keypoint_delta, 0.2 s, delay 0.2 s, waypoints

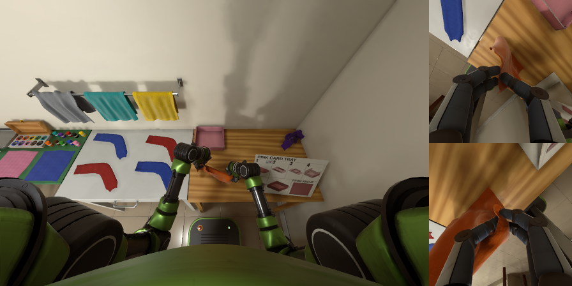R 104 851 297, -6 100 -2, 67 2 -75, 0, tips 0 -4 141, 12 8 145, -12 7 144. L -66 735 332, -4 100 6, 84 0 54, 0, tips 0 8 142, 12 -8 144, -12 -9 145. Base. Head 0 57. Camera 1020, 0 84 54, 100 0 0

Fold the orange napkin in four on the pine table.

R492440485515500509517500511t500512494i500488495m500490495 L474495476502500498502500498t500486493i500510495m500511495 B500500500 E503500
